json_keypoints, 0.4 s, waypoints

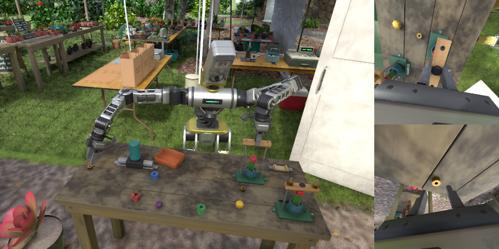R 430 -640 856, 26 -34 -90, 78 62 0, 48. L 456 194 1026, 0 0 -100, -99 10 0, 24. Base. Camera 1429 -132 1641, -88 -1 -48, -3 100 3
{"right": {"points": [398.1, -599.6, 964.9, 403.1, -661.1, 856.5, 456.3, -618.8, 856.3]}, "left": {"points": [455.7, 194.5, 1145.6, 433.5, 196.6, 1025.6, 477.7, 192.2, 1025.5]}, "base": [0.0, 0.0, 0.000]}

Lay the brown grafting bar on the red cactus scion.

{"right": {"points": [398.0, -600.3, 964.1, 402.9, -661.8, 855.7, 456.2, -619.6, 855.5]}, "left": {"points": [455.7, 194.7, 1139.6, 445.4, 195.6, 1019.6, 465.7, 193.3, 1019.6]}, "base": [0.1, 0.0, -0.001]}
